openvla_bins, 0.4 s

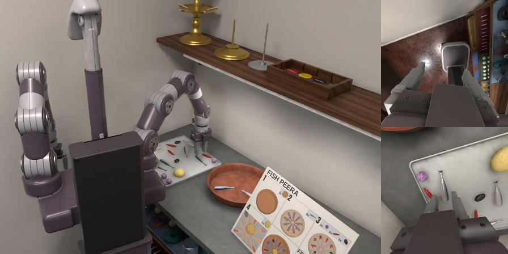R 50 120 1976, -3 88 48, -85 23 -47, 35. L -579 186 1661, -2 88 48, 98 -7 19, 94. Base. Camera 1118, 3 -88 -48

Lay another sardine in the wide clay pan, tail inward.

127 131 131 128 130 129 96 128 128 128 128 128 128 255 128 128 128
